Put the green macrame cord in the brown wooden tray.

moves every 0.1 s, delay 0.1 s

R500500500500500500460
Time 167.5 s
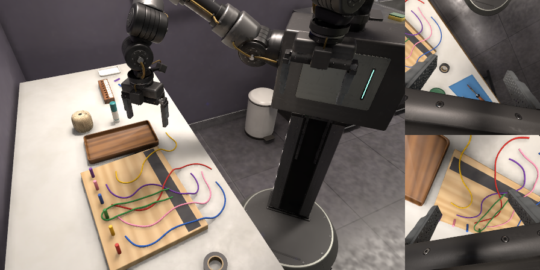C540 R458634426500600500593500464110e465543484 L558587387500600500593500464110e629510410

R500501498500496500460
R499504494500490500460
R499506489500482500500
R498509485500475500460
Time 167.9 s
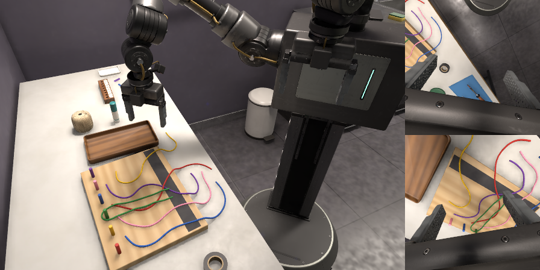C540 R457635425500600500595500470095e465543483 L558587387500600500593500464110e629510410

R498511482500471500460
R497512480500470500460
R497512479499470500468
R497513479499470500500
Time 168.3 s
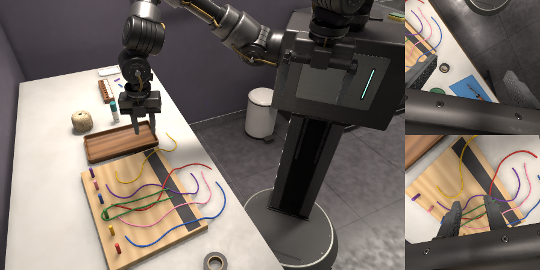C540 R456639418500600501600500507037e465542474 L558587387500600500593500464110e629510410

R497514479500470500500
R497514479500470500500
R497514479499470500500
R497514480499470500500
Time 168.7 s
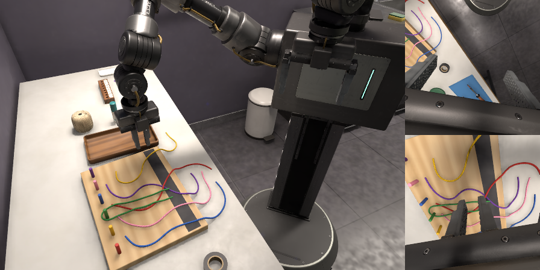C540 R455646409501600501585499552019e465543463 L558587387500600500593500464110e629510410

R497514481499470501500
R497515481500470501500
R498516481500471500500e498513479
R498517481500470500500e497515481
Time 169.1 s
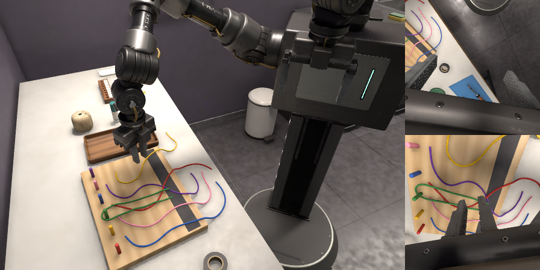C540 R454652401500600501557500582019e466545453 L558587387500600500593500464110e629510410

R497518482499470500500e499513481
R497518483499470500500e499513481
R498518485500471500500e497516483
R498519486500470500500
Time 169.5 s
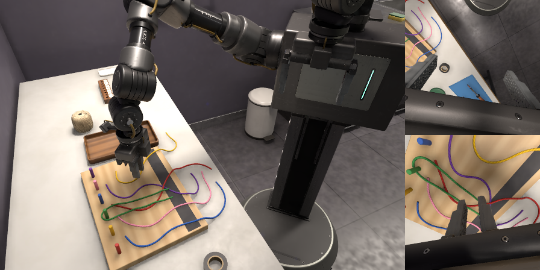C540 R452659394500600500518500598019e465551445 L558587387500600500593500464110e629510410

R498519488499470500500
R498517490499470500500
R499513494500473500500e499510492
R500509496500479501500e497510496
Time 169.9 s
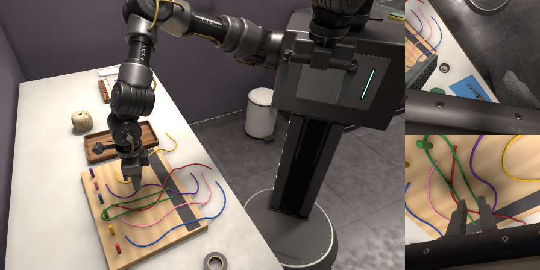C540 R452666389500600500476500597019e465556438 L558587386500600500593500464110e629510410

R500506498499487500500e498506499
R500503499499494500500e500501499
R500500500
hold
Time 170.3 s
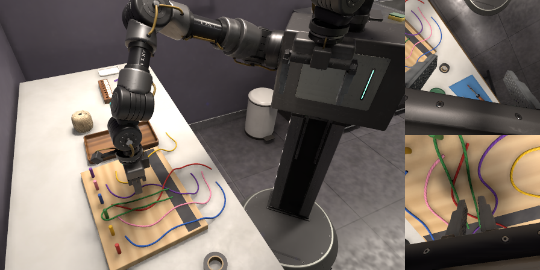C540 R451669388500600500461500592019e465559437 L558587387500600500593500464110e629510410

hold
R501509500500499500500
R501518500
R501523499500499500500
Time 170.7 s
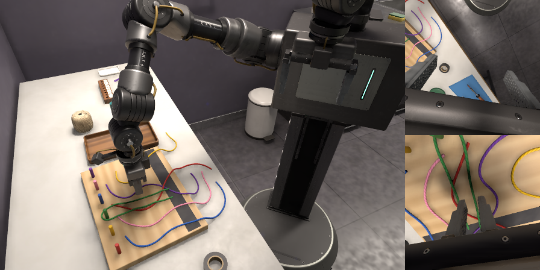C540 R452671388500600500460500592019e465559436 L558587387500600500593500464110e629510410

R500522499500499500500
R500518500
R500513500
R501508500
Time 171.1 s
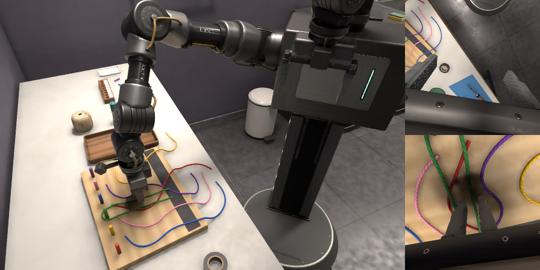C540 R452679388500600500459500591019e464565433 L558587386500600500593500464110e629510410

R500505500
hold
R500501500
hold
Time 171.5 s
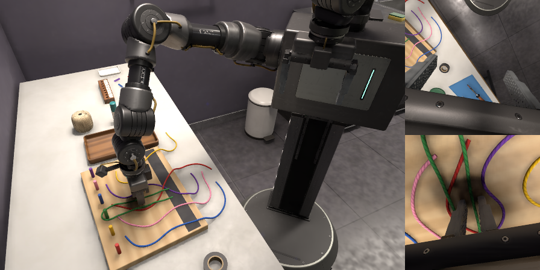C540 R452681388500600500459500591019e463567433 L558587386500600500593500464110e629510410

R500500500500500500481
hold
hold
hold
hold
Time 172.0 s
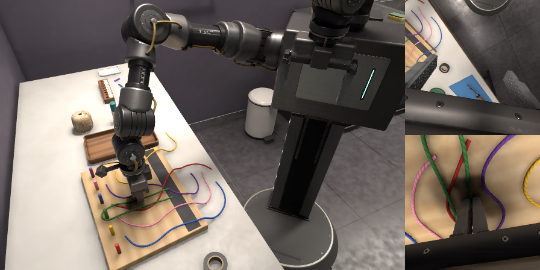C540 R452681388500600500459500591004e463567433 L558587387500600500593500464110e629510410

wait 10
R501493501
R500485501
R499477500
R497472497500500501500
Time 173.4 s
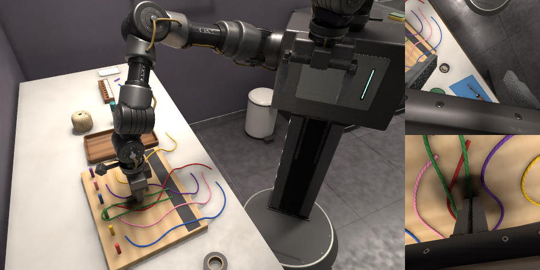C540 R452678388500600500459500591004e464565434 L558587386500600500593500464110e629510410

R489468492497500504500
R480466486494500507500
R473466481491500510500
R468466479489500512500
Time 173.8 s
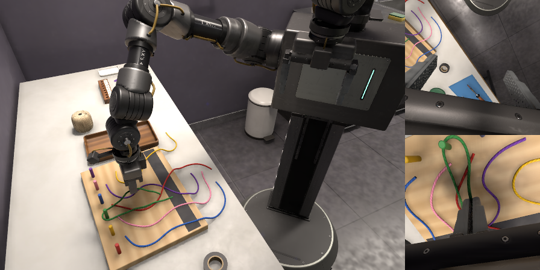C540 R447666385495600496459502591004e465557437 L558587386500600500593500464110e629510410

R469465480487500513500
R473464482487500513500
R481459486488500512500e498488523
R488453491490500510500e497488526
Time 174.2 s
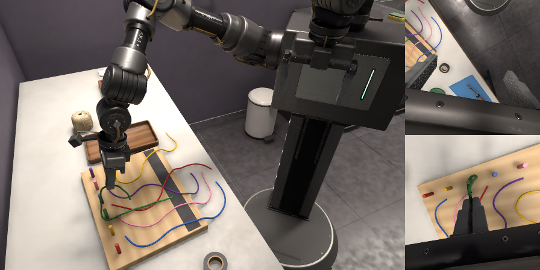C540 R435652377479595479458510590004e466551442 L558587386500600500593500464110e629510410

R494447495494500507500e503483522
R497444498e507481516
R500445500e508482512
R501446500e510481508
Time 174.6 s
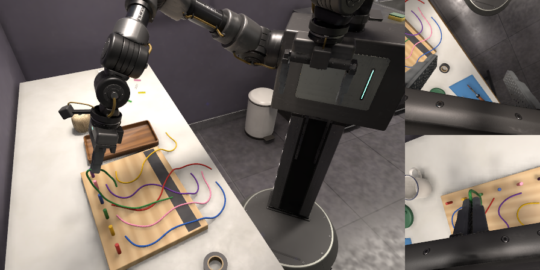C540 R432632375469590470457514589004e467545451 L558587387500600500593500464110e629510410

R501450500e512482505
R500454500e510487503
R500459500e509489501
R500462499e510488499
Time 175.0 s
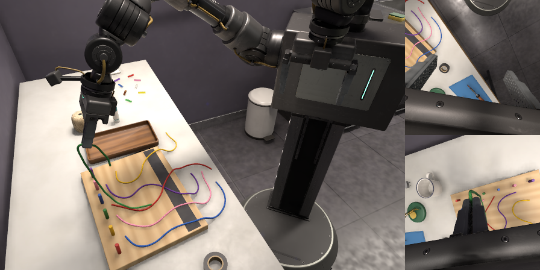C540 R432611375469591471457514589004e470538454 L558587387500600500593500464110e629510410

R500464499e509490497
R500463501e509490497
R499461507501501500500e512487500
R498460515502501501500
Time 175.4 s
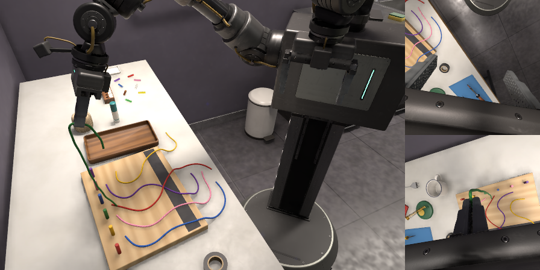C540 R432596375469591471457514589004e474534454 L558587386500600500593500464110e629510410

R496469531503501502500
R494480545504501502500
R492492555504501502500
R491498558505501502500
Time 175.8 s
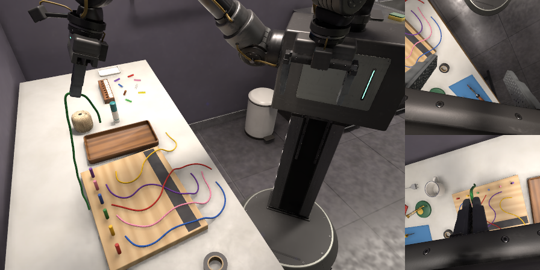C540 R430583386467591474458510590004e478528460 L559587386500600500593500464110e629510410

R491501557505501502500e500497541
R492501556506501502500e506494539
R493501556506501502500e508494538
R493500557506502502500e512493537
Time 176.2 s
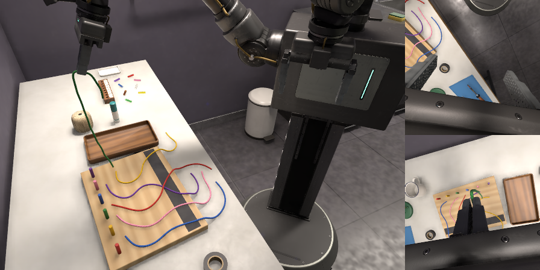C540 R427583409464591480458504591004e478527478 L558587387500600500593500464110e629510410

R492500557505502503500e511495536
R492501557505501503500e510498535
R492503553505501502500e512498532
R493505550505501502500e512500529
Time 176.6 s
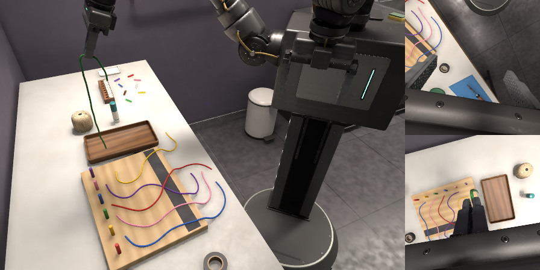C540 R424583432461591487460496592004e482526494 L558587387500600500593500464110e629510410

R495508543504501502500e507504527
R496512536503501501500
R496513528502501501500
R496513522
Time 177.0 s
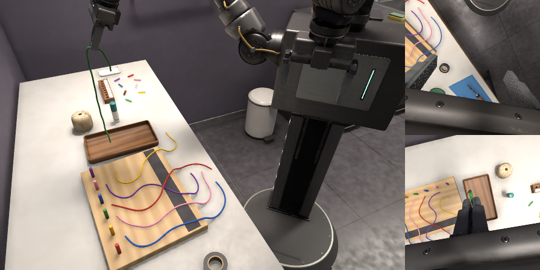C540 R421587450459591492461490592004e485527505 L559587387500600500593500464110e629510410

R497511516501500500500
R499508511501500500500
hold
hold
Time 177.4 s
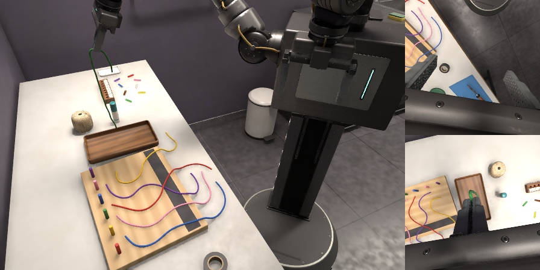C540 R420591457458591494462489592004e484531511 L558587387500600500593500464110e629510410

R500499500
hold
hold
hold
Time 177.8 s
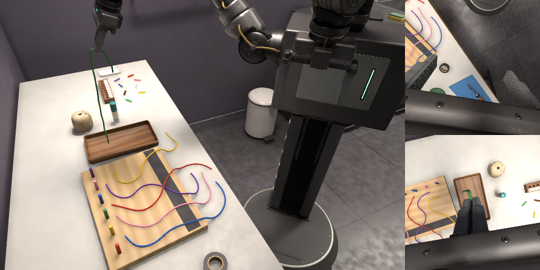C540 R420591457458591494462488592004e484531511 L558587386500600500593500464110e629510410

R501500500
hold
hold
hold
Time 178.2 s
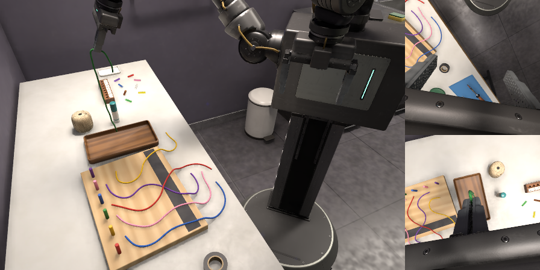C540 R420592457458591494462488592004e484531511 L558587387500600500593500464110e629510410

hold
hold
hold
hold
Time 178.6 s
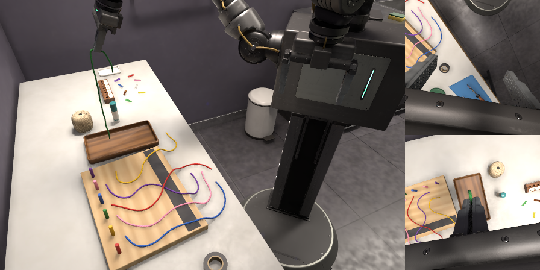C540 R420592457458591494462488592004e484531511 L558587387500600500593500464110e629510410

hold
hold
hold
hold
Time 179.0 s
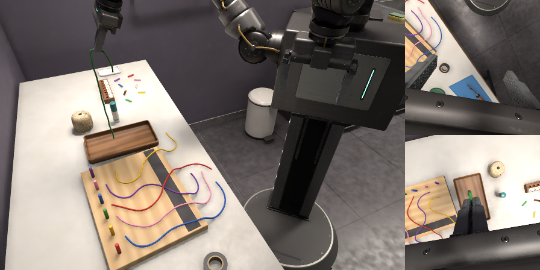C540 R420592457458591494462488592004e484531511 L558587387500600500593500464110e629510410

hold
hold
R500507501
R499515502500500499500
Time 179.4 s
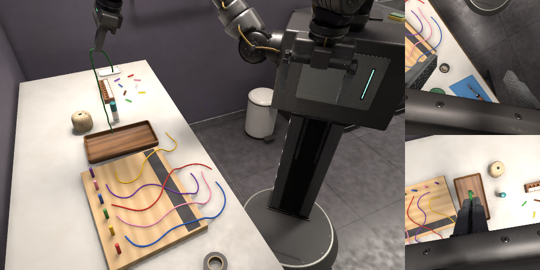C540 R420592457458591494462488592004e484531511 L558587387500600500593500464110e629510410

R499524503501500497500e497504501
R501530506501500496500e498503501
R506534511501500496500
R511536515500500496500
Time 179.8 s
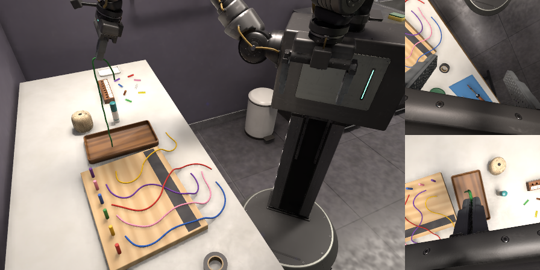C540 R419600459461592495461489592004e483533512 L558587387500600500593500464110e629510410

R515537519500500495500
R517537519501500494500
R520537515501500493500
R523537509501500493500
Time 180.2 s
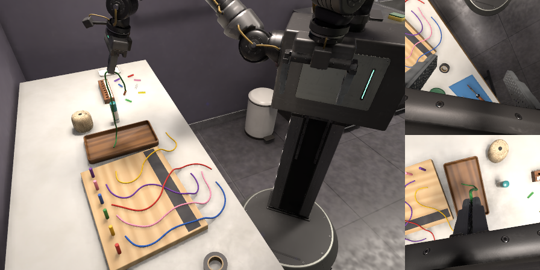C540 R425615465467594495461491591004e480540520 L558587387500600500593500464110e629510410

R525537501501500493500
R523537494501500493500
R515537486501500493500
R505536480501500493500
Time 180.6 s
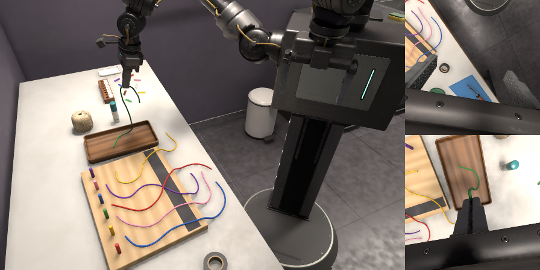C540 R434630467476597496460494591004e477547522 L558587387500600500593500464110e629510410

R495536478501500493500
R487536480501500494500
R482536483501500494500
R479535487501500495500
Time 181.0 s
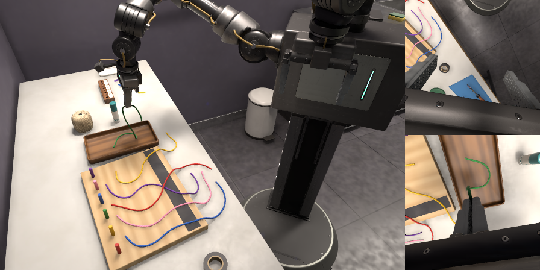C540 R433645459486599498459496591004e466556513 L558587386500600500593500464110e629510410

R478535491500500495500
R477535494500500496500
R475535495501500496500
R475535496501500496500
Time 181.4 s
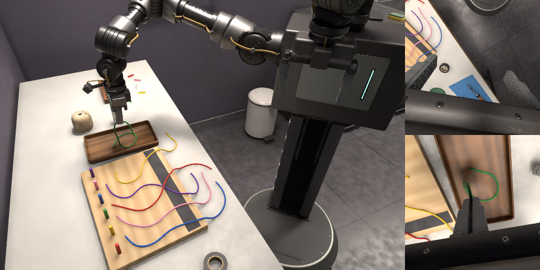C540 R424660455494600499459499591004e457569505 L558587387500600500593500464110e629510410

R478533497500500497500
R480530497500500498500
R481526497500500499500
R482525496
